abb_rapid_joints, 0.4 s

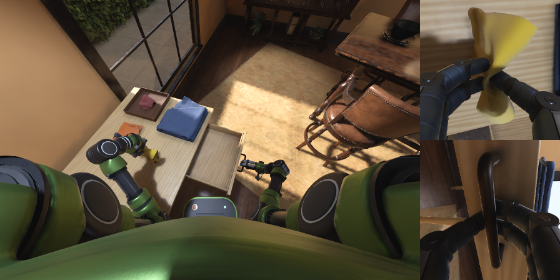R joints 36 -6 76 34 -82 -115, 394 -214 724, 33 91 -25, 9 24 97, 0, tips 0 -4 142, 12 2 143, -12 2 143. L joints 36 -13 139 39 -94 122, 394 351 968, 21 10 -97, 83 -55 12, 0, tips 0 7 143, 12 -9 145, -12 -9 145. Torso joints 638. Base. Head 0 62. Camera 97 0 1625, 47 0 -88, 0 -100 0
T_ROB_R: MoveAbsJ [36.3,-6.4,76.1,34.1,-82.4,-114.7], vmax, fine, tool0;
T_ROB_R: g_MoveTo 0.0;
T_ROB_R: Set_thumb [0.0,-4.1,142.5];
T_ROB_R: Set_index [11.5,1.7,143.1];
T_ROB_R: Set_middle [-11.5,1.8,143.4];
T_ROB_L: MoveAbsJ [35.6,-12.6,138.7,39.2,-94.0,121.7], vmax, fine, tool0;
T_ROB_L: g_MoveTo 0.0;
T_ROB_L: Set_thumb [0.0,7.0,142.7];
T_ROB_L: Set_index [11.5,-9.0,145.1];
T_ROB_L: Set_middle [-11.5,-8.8,144.8];
Set_torso [638.0];
Set_base [0.0,0.0,0.0];
Set_head [-0.1,62.0];

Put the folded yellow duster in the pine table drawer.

T_ROB_R: MoveAbsJ [36.6,-6.5,76.4,34.0,-82.8,-114.8], vmax, fine, tool0;
T_ROB_R: Set_thumb [0.0,11.5,133.6];
T_ROB_R: Set_index [11.5,-7.0,138.0];
T_ROB_R: Set_middle [-11.5,-7.5,138.1];
T_ROB_L: MoveAbsJ [20.3,-16.0,141.4,35.0,-88.7,130.1], vmax, fine, tool0;
T_ROB_L: Set_thumb [0.0,0.1,139.7];
T_ROB_L: Set_index [11.5,-3.5,142.9];
T_ROB_L: Set_middle [-11.5,-3.4,142.7];
Set_base [-0.1,0.0,0.0];
